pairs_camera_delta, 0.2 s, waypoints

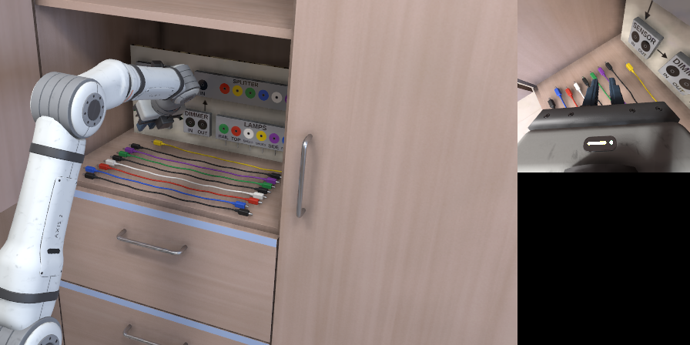R -281 -119 1504, -49 34 81, 79 -22 57, 19. Base. Camera 655, 5 -90 -43

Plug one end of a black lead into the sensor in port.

position x=-8 y=+5 z=+30 rotation rx=+0.6 ry=-9.0 rz=-4.2 | base forward=+0 left=+0 turn_left=+0.0
